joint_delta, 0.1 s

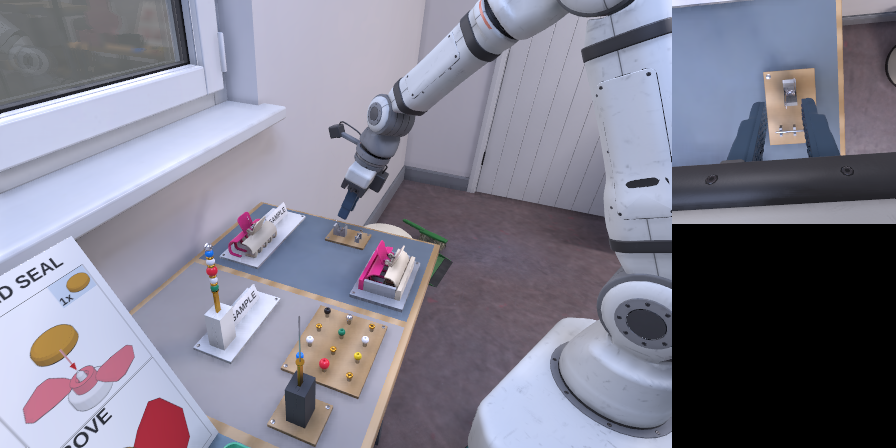R joints -1 22 114 18 29 -41, 594 42 80, 29 15 -95, 45 -89 -1, 30. Torso joints 352. Base. Camera 44 574 517, 63 -57 -53, -66 -75 3

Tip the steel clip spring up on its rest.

R500498504504494496500 B500500500
